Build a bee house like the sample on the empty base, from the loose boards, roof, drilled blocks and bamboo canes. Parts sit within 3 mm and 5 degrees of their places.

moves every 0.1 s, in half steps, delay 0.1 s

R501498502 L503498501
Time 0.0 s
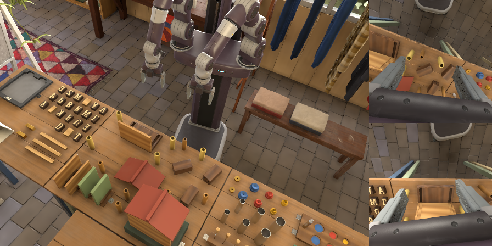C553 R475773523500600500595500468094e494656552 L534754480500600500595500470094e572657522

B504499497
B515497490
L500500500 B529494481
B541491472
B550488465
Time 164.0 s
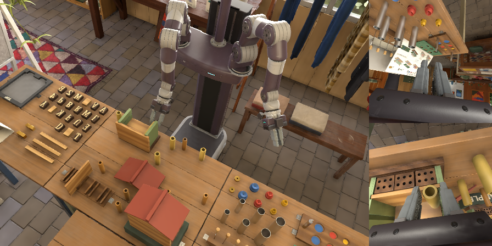C553 R478816487472579445589499454038e496702524 L624769429525564428595500532014e602667495

hold
hold
R504500515
R510500528
R513500534
R511500532
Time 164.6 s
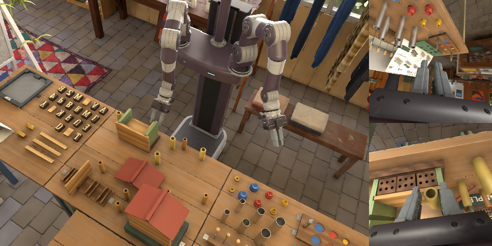C553 R480816491472579445589499454038e497702524 L624769429525564428595500532014e602667496

R507500520
hold
R500500503
R500500503500500500474
hold
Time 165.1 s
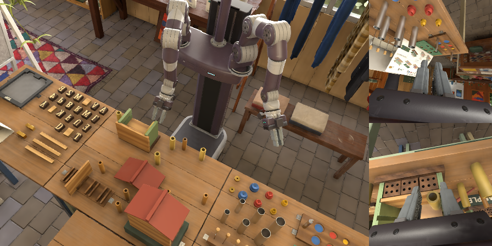C553 R481816494472579445589499454038e498702524 L624769429525564428595500532014e602667495

hold
hold
R498498501
R494498492
R489498483
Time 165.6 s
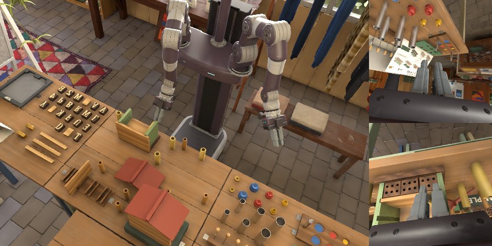C553 R481816493472579445589500454012e497702524 L624769429525564428595500532014e602667496

R488498479
R488498476
R489498478
R491498484
R494498492
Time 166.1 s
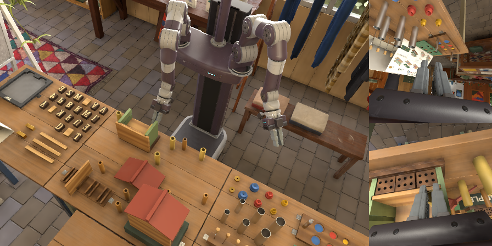C553 R478817487472579445589500454012e495702523 L624769429525564428595500532014e602667496

hold
hold
hold
R511488522
R519480539500502500540
R518476537500506497500
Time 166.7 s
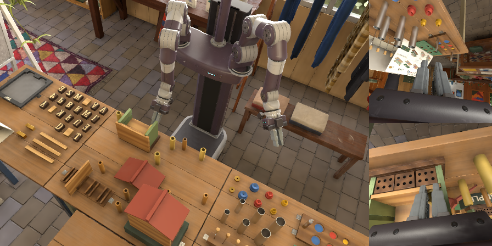C553 R479815489472579446588500453012e497700524 L624769429525564428595500532014e602667496

R513476525498512494500
R510472515495518491500
R509470508494526487500
R514460501488540479500
R520452496481556471500
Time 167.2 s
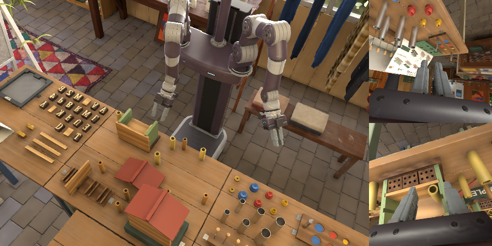C553 R482808494469579448579490439052e502692528 L624769429525564428595500532014e602667495

R526452491476568465500
R530456485472574461500
R530466480468576459500
R529472475467576457500
R529478475467574457500
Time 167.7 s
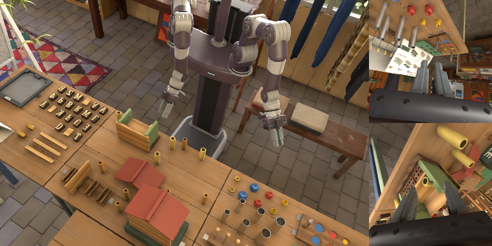C553 R490797490463578450519453413052e512684532 L625769429525564428595500532014e602667495

R528480474468574456500
R526486475468574456500
R526490475468574456500
R528494474468574456500
R525496471468574456500
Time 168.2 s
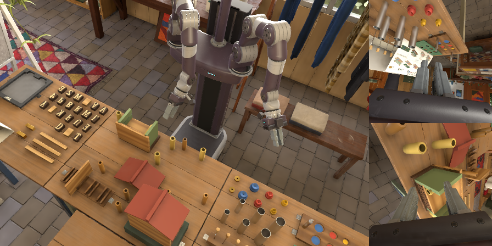C553 R497793482460579454444439444052e517683532 L624769429525564428595500532014e602667496

R525500471468576456500
R525504471468576456500
R524512469468576456500
R521518469471574456500
R515522471475566461500
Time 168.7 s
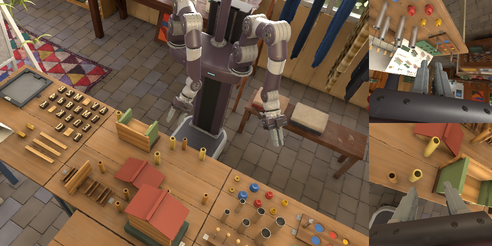C553 R504795473461582458408464515052e520688529 L624769429525564428595500532014e602667496

R512522477480556467500
R506520485486542478500
R501516492490528485500
R499516496492522488500
R499516496495522488500
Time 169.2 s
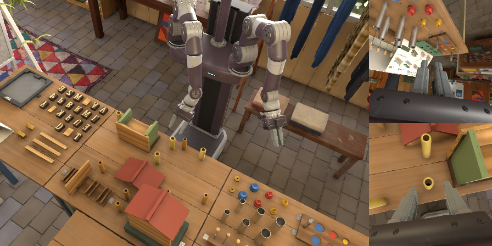C553 R506801468464585462418490556052e520694526 L624769429525564428595500532014e602667496

R499520496495524488500
R497520497494524490500
R499514498496516493500
hold
R498498501499500498500
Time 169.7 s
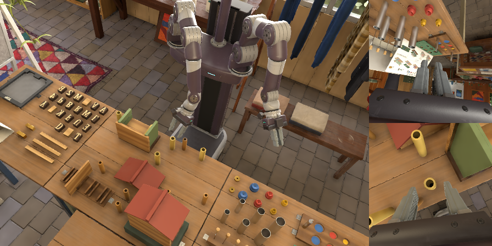C553 R506806467465587465429499570052e519697523 L624769429525564428595500532014e602667496

hold
hold
R493518495
R486538486498498501500
R480546483
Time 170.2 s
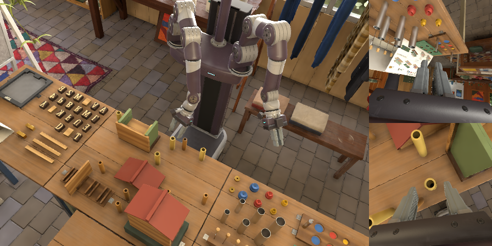C553 R505808465465587465429500570052e519701522 L624769429525564428595500532014e602667496

R480542483
R487528490
R495510497
R498500501
hold
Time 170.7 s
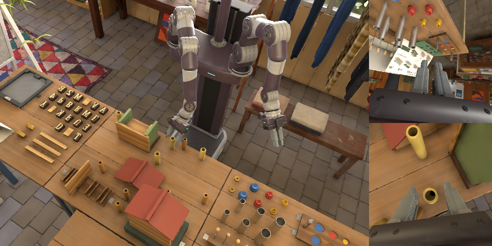C553 R501816462465587464428500570052e517708519 L624769429525564428595500532014e602667496

hold
R498498501500500500467
hold
R500500503
hold
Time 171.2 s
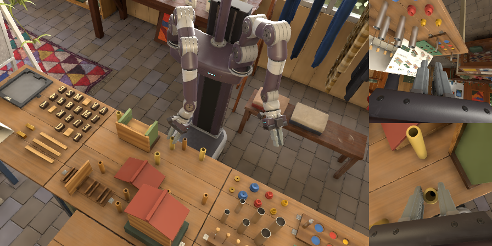C553 R501816462465587464428499570028e517708519 L624769429525564428595500532014e602667496

hold
hold
R500474503
R498446504499500498500
R497422503497498500500
R495416507497498503500
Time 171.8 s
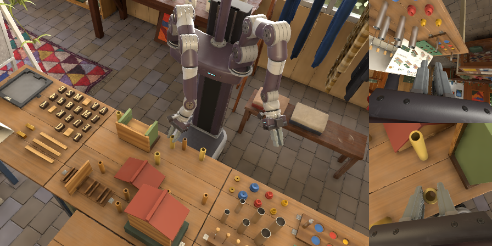C553 R501809462465586463428500569028e516700522 L624769429525564428595500532014e602667496

R495432507498496504500
R497452505501494507500
R492452506504484515500
R488440510507472523500
R483428520511456538500
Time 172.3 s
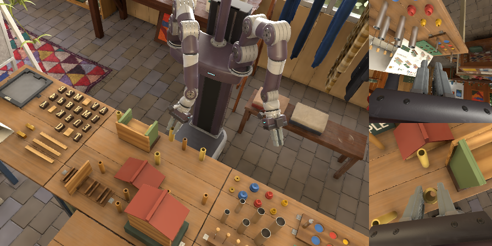C553 R500793463462584460422494562028e516687527 L624769429525564428595500532014e602667496

R479422525517442551500
R473422530523436562500
R470430533526434565500
R469442534527436566500
R467448538531436568500
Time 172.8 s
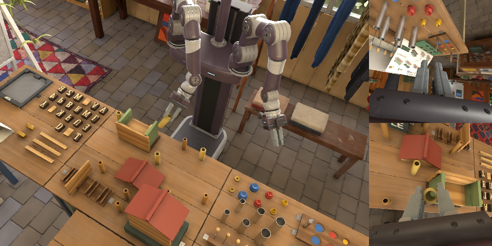C553 R494775471449570450417445510028e517676537 L624769429525564428595500532014e602667496

R465456542534438568500
R464466544536440567500
R463474547537440568500
R460482549540442569500
R459492550541444567500
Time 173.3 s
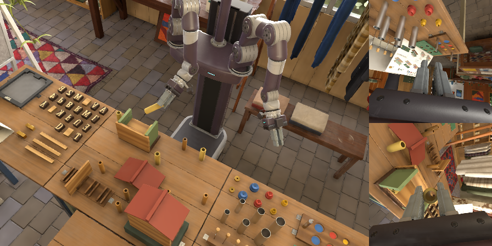C553 R485765482443554438473416452028e514671544 L624769429525564428595500532014e602667496

R457502552544444568500
R456514553544444565500
R451526554547444562500
R448544557548446559500
R449558554546448555500
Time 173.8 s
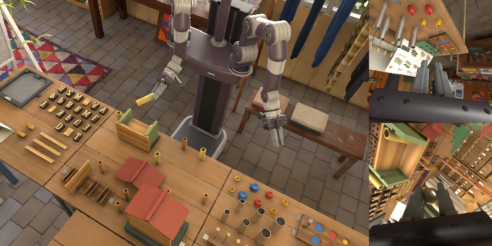C553 R474769495448549430550450429028e503674543 L625769429525564428595500532014e602667495

R454568544539454543500
R460568534528464534500
R472554523518476521500
R482538515510484512500
R485538510505486509500
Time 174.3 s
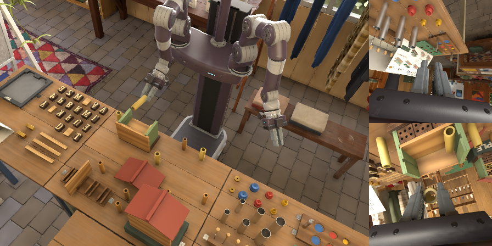C553 R464785504456553427582490443028e486687539 L624769429525564428595500532014e602667496

R482552510503486510500
R475578505505488512500
R470598499502490512500
R476592497501494507500
R485570497
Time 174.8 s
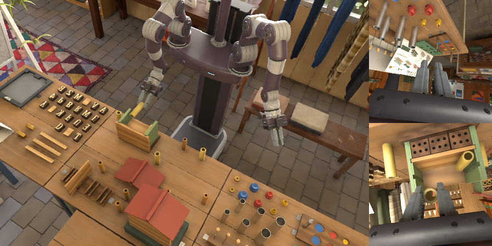C553 R458804504459551424588500453028e474710537 L624769429525564428595500532014e602667496

R493534498500500500500
R498510501
hold
hold
R486516493
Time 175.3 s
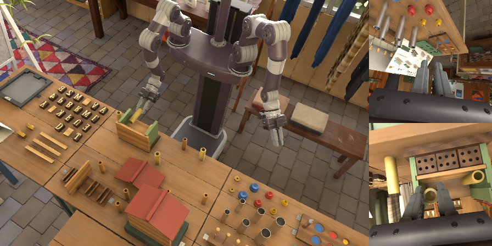C553 R457811503459551424588500453028e473714537 L624769430525564428595500532014e602667496

R476532487497500500500
R474530488
R479520491
R489508496500502500500
R498502501500502500510
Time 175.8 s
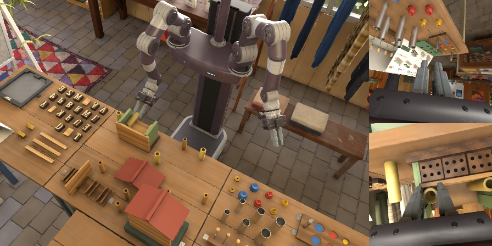C553 R451817500459550423588500453028e469721538 L624769429525564428595500532014e602667496

hold
hold
hold
R498498501
hold
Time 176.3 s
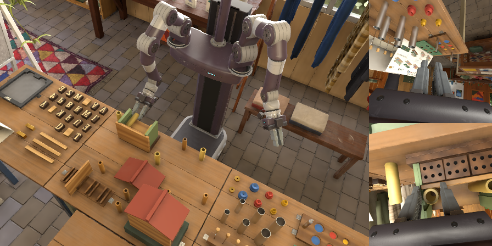C553 R451817500459550424588500452038e470721537 L624769429525564428595500532014e602667495

hold
hold
R509498514
R516500525
R520500533
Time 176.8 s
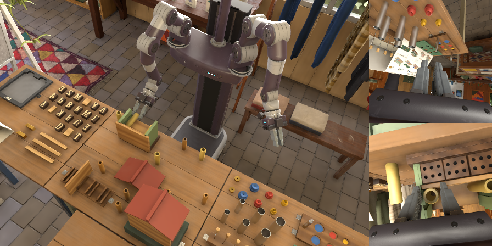C553 R453817503459550424588500452038e470721538 L624769429525564428595500532014e602667495

R516500531
R510498521
hold
hold
R500500500500500500474
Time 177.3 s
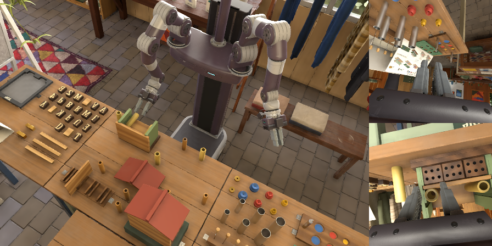C553 R455817507459550424588500452038e470722539 L624769429525564428595500532014e602667496

hold
hold
hold
R498498501
R492498488
R485498473
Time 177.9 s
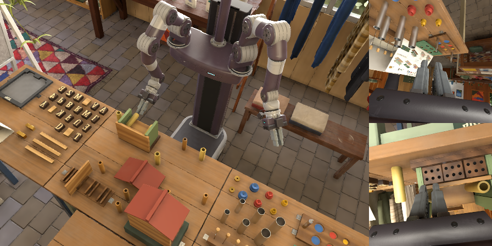C553 R455817505459550424588500452012e470722539 L624769429525564428595500532014e602667496

R483498467
R485498473
R491498486
hold
hold
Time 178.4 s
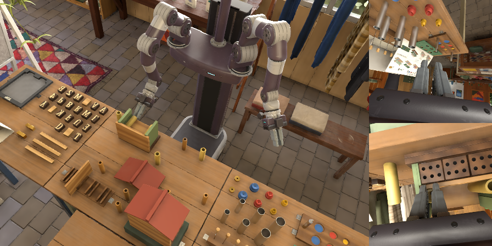C553 R451817500459550424588500452012e470721537 L624769429525564428595500532014e602667496

hold
R510490521
R519480539500498500540
R518474537503494503500
R512472527505490506500
R503468516508484509500
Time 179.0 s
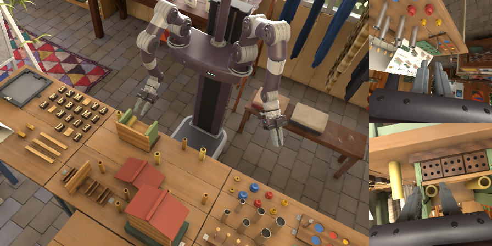C553 R455813506460551424589502455052e469716540 L624769429525564428595500532014e602667496

R496466514510476515500
R486456514515462530500
R475448513516448544500
R466450513514438557500
R465458511512434563500
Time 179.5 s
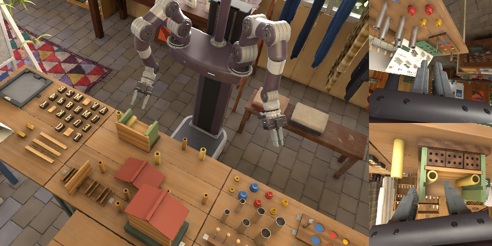C553 R452803509473552419595530487052e459704553 L624769429525564428595500532014e602667495

R462466508507432570500
R465474506504434570500
R467478504503436571500
R468482506504438573500
R470486505502438574500
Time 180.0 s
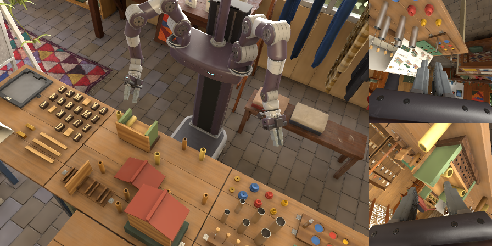C553 R442795511493546412549578537052e453700566 L624769429525564428595500532014e602667495

R473490505501438572500
R471492503501436572500
R473496505501436572500
R471498503500438571500
R473502502500436571500
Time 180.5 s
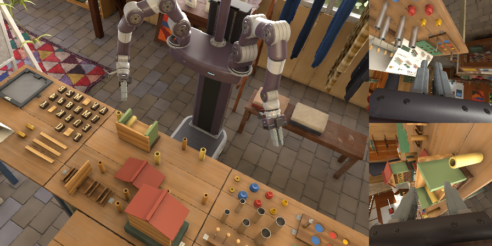C553 R435794512513550414466583544052e450701568 L624769429525564428595500532014e602667496

R473506502500436568500
R472508500500434571500
R472514500500434568500
R473518499500434565500
R477520498500442552500
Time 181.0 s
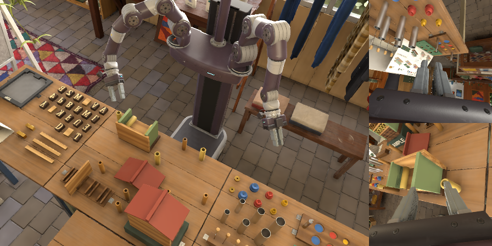C553 R427797512526563427409541503052e448704565 L624769429525564428595500532014e602667496

R485520497501452541500
R492516499500466528500
R496512498500478518500
R500514497501476517500
R502520496501470520500
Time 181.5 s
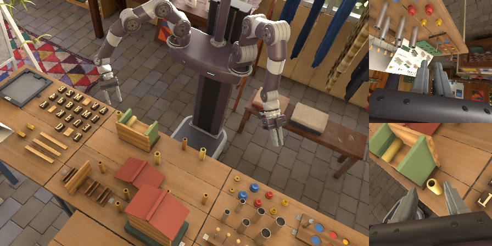C553 R423801511530572437406513469052e447707562 L624769429525564428595500532014e602667496

R500524494500468521500
R502520496500472518500
R502512499501484510500
hold
hold
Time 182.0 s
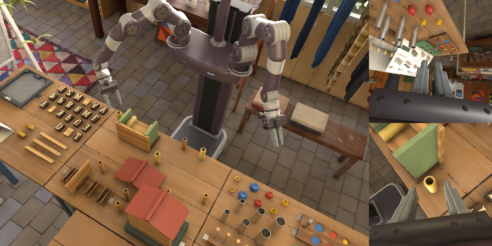C553 R423806509533576445414500449052e446711559 L624769429525564428595500532014e602667496

hold
hold
hold
R503498500
hold
R503498500
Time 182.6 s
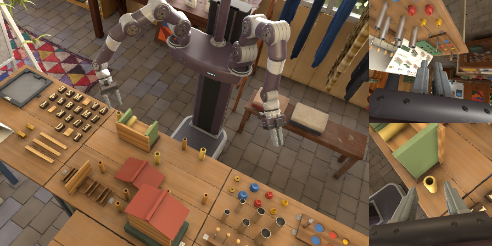C553 R424806509533576445414500449052e446710559 L624769429525564428595500532014e602667496

hold
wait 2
R511516488500498503500
R519532476
R522542471
R519540473
